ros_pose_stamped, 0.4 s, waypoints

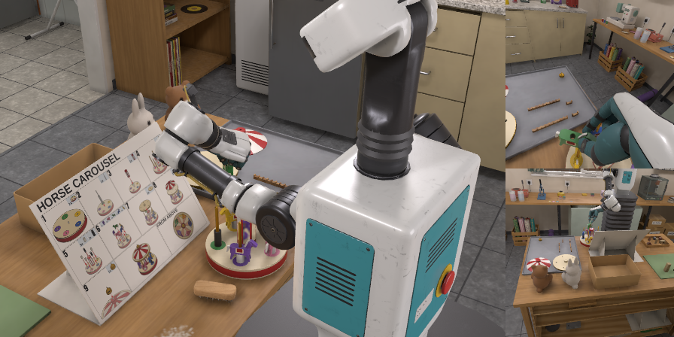R 547 -381 1036, 34 -30 -89, -67 -75 0, 0, tips 16 35 124, 17 55 126, 6 45 63, -10 43 56, -22 42 51. Base. Camera -305 644 1860, 51 -67 -54, -79 -61 0
pose: {position: {x: 0.5467, y: -0.3811, z: 1.0362}, orientation: {x: 0.909, y: -0.348, z: 0.216, w: 0.081}}
gripper: {position: 0.0004}
thumb: {thumb_x: 0.0160, thumb_y: 0.0347, thumb_z: 0.1241}
index: {index_x: 0.0172, index_y: 0.0551, index_z: 0.1260}
middle: {middle_x: 0.0064, middle_y: 0.0451, middle_z: 0.0627}
ring: {ring_x: -0.0105, ring_y: 0.0434, ring_z: 0.0557}
little: {little_x: -0.0219, little_y: 0.0418, little_z: 0.0509}
base: {forward: 0.0000, left: 0.0000, turn_left: 0.000}

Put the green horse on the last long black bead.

pose: {position: {x: 0.5478, y: -0.3818, z: 1.0355}, orientation: {x: 0.909, y: -0.348, z: 0.216, w: 0.081}}
gripper: {position: 0.0000}
thumb: {thumb_x: 0.0182, thumb_y: 0.0503, thumb_z: 0.1190}
index: {index_x: 0.0190, index_y: 0.0399, index_z: 0.1196}
middle: {middle_x: 0.0064, middle_y: 0.0451, middle_z: 0.0626}
ring: {ring_x: -0.0102, ring_y: 0.0429, ring_z: 0.0558}
little: {little_x: -0.0215, little_y: 0.0417, little_z: 0.0509}
base: {forward: 0.0026, left: 0.0835, turn_left: -0.056}
